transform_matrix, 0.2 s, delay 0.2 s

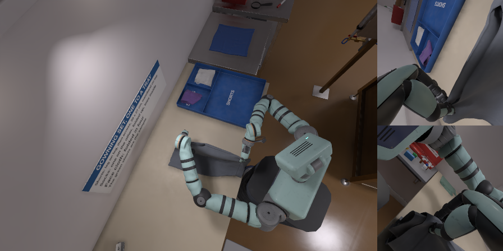R 307 34 146, -4 27 -96, -17 94 28, 0, tips 12 27 105, 18 40 105, 3 40 106. L 678 121 156, 31 25 -92, -31 94 15, 0, tips 12 -17 104, 16 -26 98, 5 -29 99. Base. Camera 355 331 1213, 29 -27 -92, -82 -57 -10
right matrix: -0.984 -0.175 -0.043 0.307 -0.180 0.945 0.274 0.034 -0.008 0.277 -0.961 0.146; gripper: 0.000; thumb: 0.012 0.027 0.105; index: 0.018 0.040 0.105; middle: 0.003 0.040 0.106
left matrix: -0.897 -0.312 0.314 0.678 -0.238 0.938 0.251 0.121 -0.373 0.150 -0.916 0.156; gripper: 0.000; thumb: 0.012 -0.017 0.104; index: 0.016 -0.026 0.098; middle: 0.005 -0.029 0.099
base: 0.000 0.000 0.000

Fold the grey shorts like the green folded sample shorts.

right matrix: -0.983 -0.176 -0.044 0.308 -0.181 0.945 0.272 0.031 -0.006 0.275 -0.961 0.144; thumb: 0.019 0.070 0.079; index: 0.014 0.013 0.087; middle: 0.005 0.024 0.096
left matrix: -0.897 -0.311 0.314 0.679 -0.235 0.938 0.256 0.119 -0.374 0.156 -0.914 0.154; thumb: 0.018 -0.056 0.086; index: 0.014 -0.015 0.089; middle: 0.005 -0.025 0.096
